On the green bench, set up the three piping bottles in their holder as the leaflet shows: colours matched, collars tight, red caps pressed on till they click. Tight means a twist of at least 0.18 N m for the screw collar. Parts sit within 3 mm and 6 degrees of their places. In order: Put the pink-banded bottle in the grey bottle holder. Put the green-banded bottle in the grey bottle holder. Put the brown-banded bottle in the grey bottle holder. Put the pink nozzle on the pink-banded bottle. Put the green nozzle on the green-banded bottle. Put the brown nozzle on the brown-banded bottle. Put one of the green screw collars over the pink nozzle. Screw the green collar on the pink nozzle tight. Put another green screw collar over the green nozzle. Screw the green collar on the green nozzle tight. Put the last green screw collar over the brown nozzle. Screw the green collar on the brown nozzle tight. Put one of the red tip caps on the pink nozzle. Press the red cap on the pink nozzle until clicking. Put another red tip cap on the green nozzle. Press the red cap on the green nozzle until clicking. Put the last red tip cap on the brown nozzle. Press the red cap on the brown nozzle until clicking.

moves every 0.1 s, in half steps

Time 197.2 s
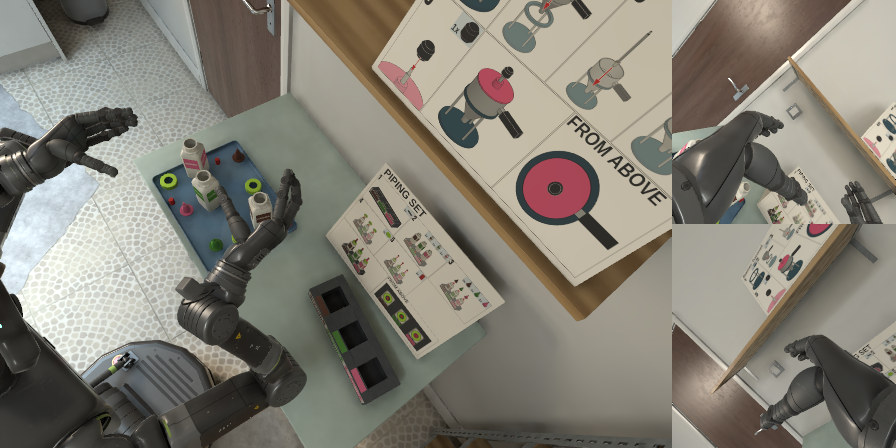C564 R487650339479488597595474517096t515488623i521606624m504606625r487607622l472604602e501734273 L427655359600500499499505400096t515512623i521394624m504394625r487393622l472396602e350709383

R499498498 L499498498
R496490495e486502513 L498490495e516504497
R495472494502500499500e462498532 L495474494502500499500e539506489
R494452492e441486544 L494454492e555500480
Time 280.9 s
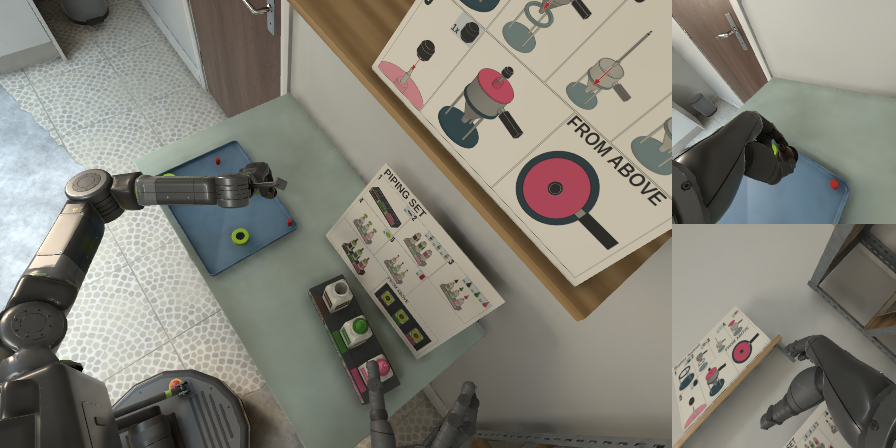C564 R545633263520489597594474478096t515488623i521606624m504606625r487607622l472604602e513724220 L489743390531595503501503400008t515468624i515435625m507455565r490458558l478459553e397713362

L568464397501530506500l501501501
L568464397500530504500e567500494
L568464397500530504500e572496489
L568466397501530506500e577494485
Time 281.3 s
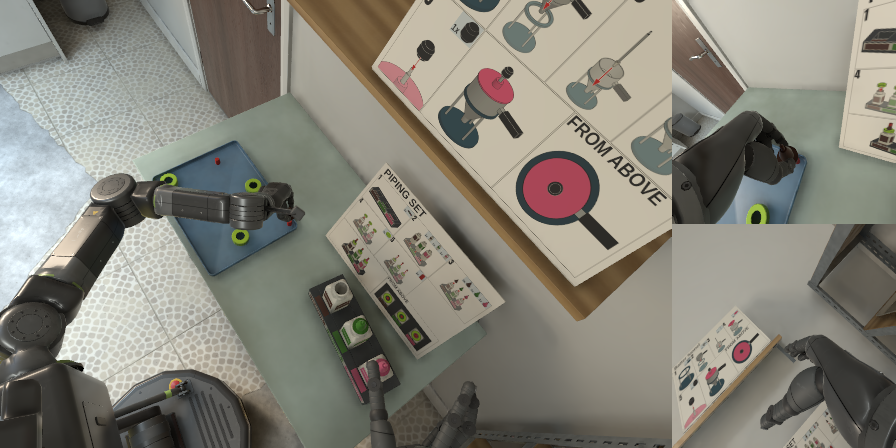C564 R545633263520489597594474478096t515488623i521606624m504606625r487607622l472604602e513724220 L502737371527596498481503402008t515468624i515435625m507456566r490459559l479460554e409714361

L570464396500530504500m500500501e581494481
L569466399500528504500e582492478
L569466399500528504500
L568464397500530504500
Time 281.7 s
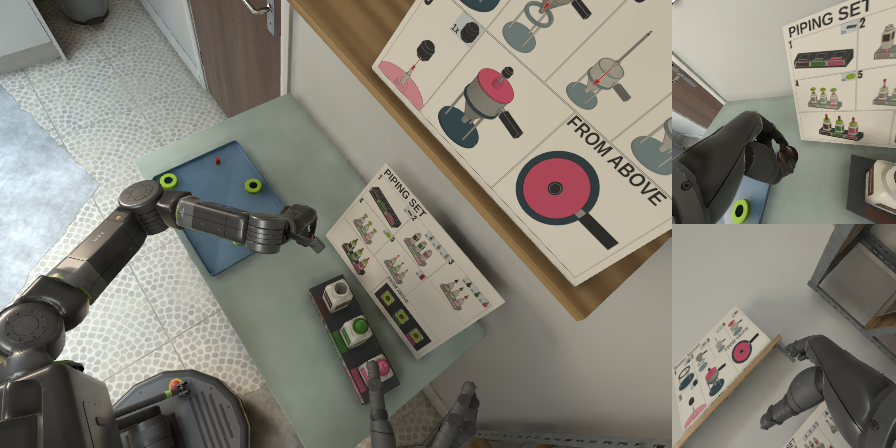C564 R545633263520489597594474478096t515488623i521606624m504606625r487607622l472604602e513724220 L516731352523597493462502407008t515468624i515435625m507456567r490459559l479460554e425712357

L568464397500530504500
L565466401500528504500
L564470403502528504500
L556482415502524504500e563480459
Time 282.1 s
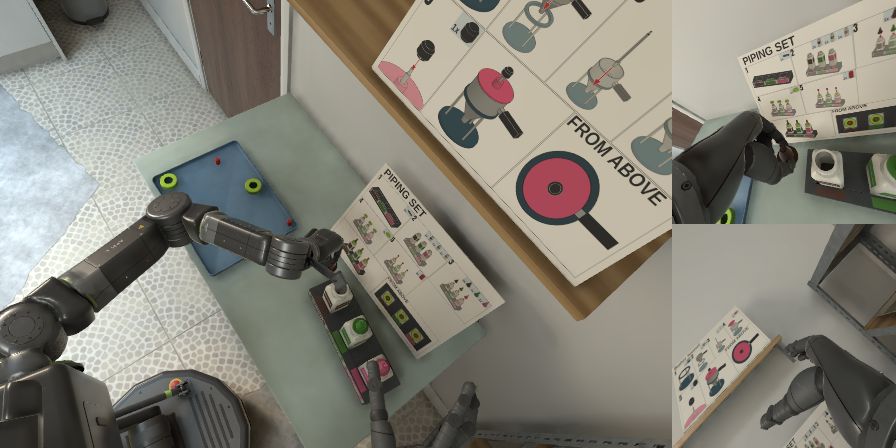C564 R545633263520489597594474478096t515488623i521606624m504606625r487607622l472604602e513724220 L529725333517598489445501416008t515468624i516435625m507456567r490459559l479460554e441710349

L544496432501518502500
L527504457501512502500
L511506480
L502500495
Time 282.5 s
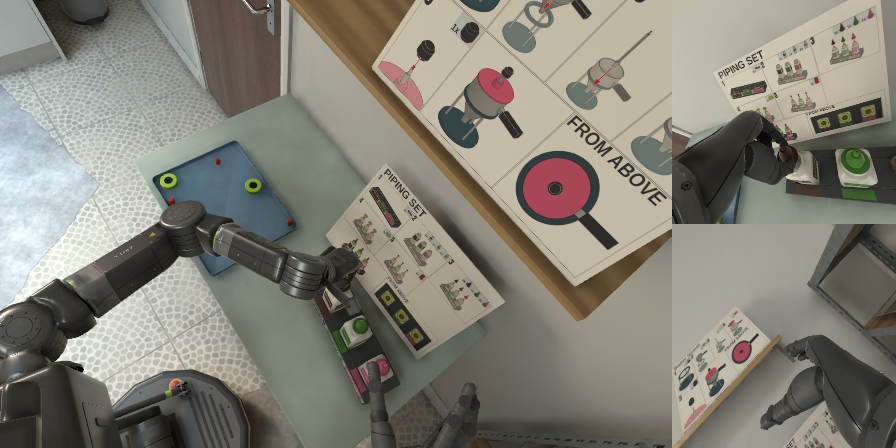C564 R545633263520489597594474478096t515488623i521606624m504606625r487607622l472604602e513724220 L535725323514598488437500422008t515468624i516435625m507456567r490459559l479460554e448708344

hold
hold
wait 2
L496498500
L496498502
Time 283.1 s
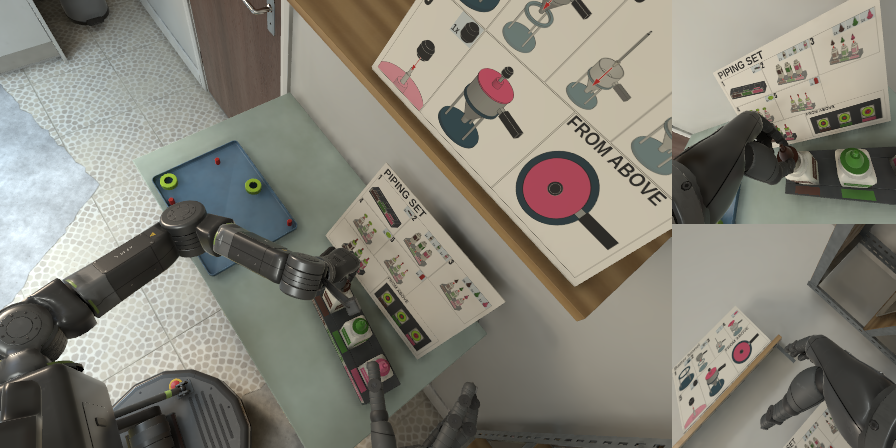C564 R545633263520489597594474478096t515488623i521606624m504606625r487607622l472604602e513724220 L535725323515598488437500422008t515468624i516435625m507456567r490459559l479460554e448708344

hold
hold
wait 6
L498506495498498501500
L498514490497498503500
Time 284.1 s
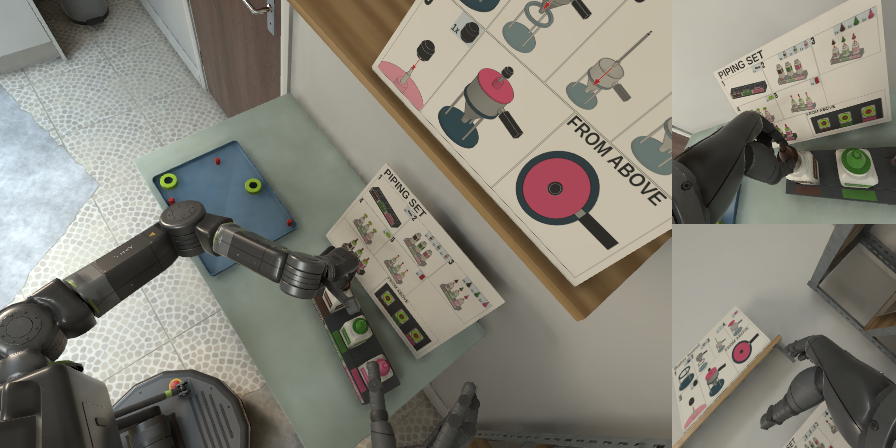C564 R545633263520489597594474478096t515488623i521606624m504606625r487607622l472604602e513724220 L535725323515598488438500422008t515468624i516435625m507456567r490459559l479460554e448708344

L498518490
L498512495
L499506498499500498500
L501502497497500497500
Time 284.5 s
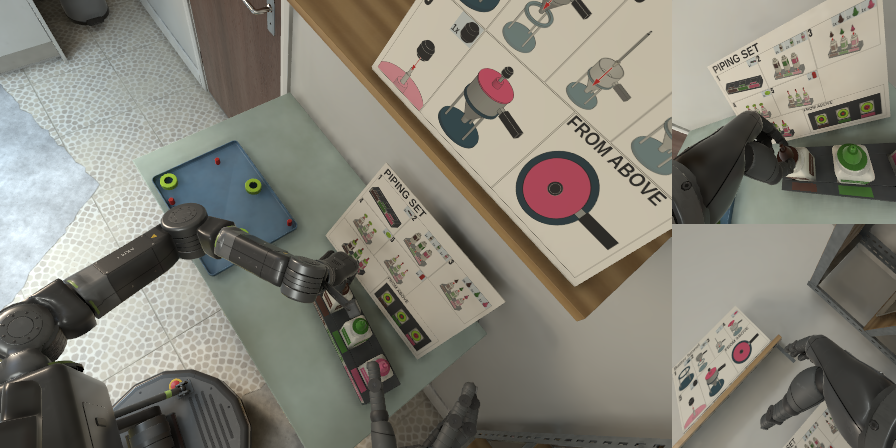C564 R545633263520489597594474478096t515488623i521606624m504606625r487607622l472604602e513724220 L535729322513598487438498421008t515468624i516435625m507456567r490459559l479460554e448710343

L497502499491500491500
L495504502488500483500
L490506507484500479500
L489506505485500481500
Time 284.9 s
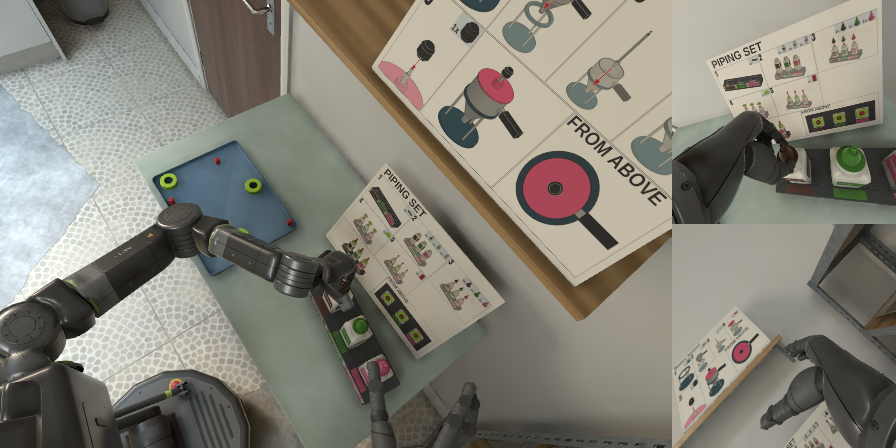C564 R545633263520489597594474478096t515488623i521606624m504606625r487607622l472604602e513724220 L535730322522595480438498422008t515468624i516435625m507456567r490459559l479460554e443714346

L493504503490500487500
hold
L499500498
hold
